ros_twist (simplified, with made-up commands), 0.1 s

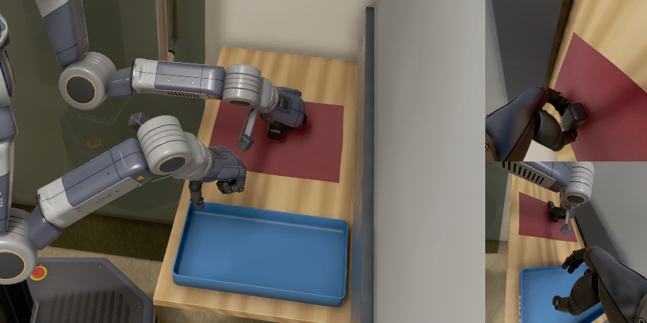R 406 -113 132, 0 0 -100, 73 68 1, 52, tips 15 14 124, 24 80 125, 6 80 125, -10 40 67, -22 39 60. L 546 176 45, -10 62 -78, -98 6 17, 29, tips 15 -24 124, 24 -67 125, 7 -68 125, -10 -43 56, -22 -42 51. Base. Camera 400 -909 1029, 5 70 -71, 100 -3 4

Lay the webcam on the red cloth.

right_twist: {linear: {x: 0.000, y: 0.000, z: 0.000}, angular: {x: 0.00, y: 0.00, z: 0.00}}
right_gripper: {position: 0.052}
right_thumb: {thumb_x: 0.000, thumb_y: 0.000, thumb_z: 0.000}
right_index: {index_x: 0.000, index_y: 0.000, index_z: 0.000}
right_middle: {middle_x: 0.000, middle_y: 0.000, middle_z: 0.000}
right_ring: {ring_x: 0.000, ring_y: 0.000, ring_z: 0.000}
right_little: {little_x: 0.000, little_y: 0.000, little_z: 0.000}
left_twist: {linear: {x: 0.005, y: -0.025, z: -0.070}, angular: {x: 0.00, y: 0.00, z: 0.00}}
left_gripper: {position: 0.014}
left_thumb: {thumb_x: 0.000, thumb_y: 0.000, thumb_z: 0.000}
left_index: {index_x: 0.000, index_y: 0.000, index_z: 0.000}
left_middle: {middle_x: 0.000, middle_y: 0.000, middle_z: 0.000}
left_ring: {ring_x: 0.000, ring_y: 0.000, ring_z: 0.000}
left_little: {little_x: 0.000, little_y: 0.000, little_z: 0.000}
cmd_vel: {linear: {x: 0.000, y: 0.000}, angular: {z: 0.00}}
